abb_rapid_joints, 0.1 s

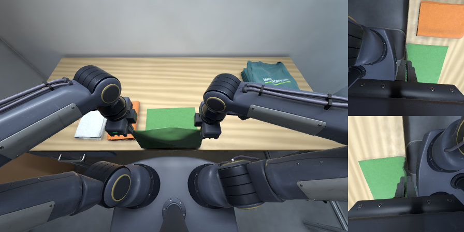R joints -102 -9 -54 128 -21 74 -32, 230 -108 1037, 0 1 -100, -100 0 0, 3. L joints -13 -14 19 127 -13 78 -56, 229 158 1062, 0 0 -100, 100 0 0, 3. Torso joints 499. Base. Head 0 60. Camera 37 0 1495, 50 0 -87, 0 -100 0
T_ROB_R: MoveAbsJ [-102.2,-8.9,-54.5,128.0,-20.7,73.9,-32.3], vmax, fine, tool0;
T_ROB_R: g_MoveTo 3.1;
T_ROB_L: MoveAbsJ [-13.0,-14.4,18.6,126.6,-12.7,77.9,-55.7], vmax, fine, tool0;
T_ROB_L: g_MoveTo 2.5;
Set_torso [498.7];
Set_base [0.0,0.0,0.0];
Set_head [0.0,60.2];

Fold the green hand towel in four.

T_ROB_R: MoveAbsJ [-102.2,-8.9,-54.5,128.0,-20.6,73.9,-32.4], vmax, fine, tool0;
T_ROB_R: g_MoveTo 0.0;
T_ROB_L: MoveAbsJ [-13.0,-14.3,18.6,126.5,-12.7,77.9,-55.7], vmax, fine, tool0;
T_ROB_L: g_MoveTo 0.0;
Set_base [-0.1,0.0,0.0];
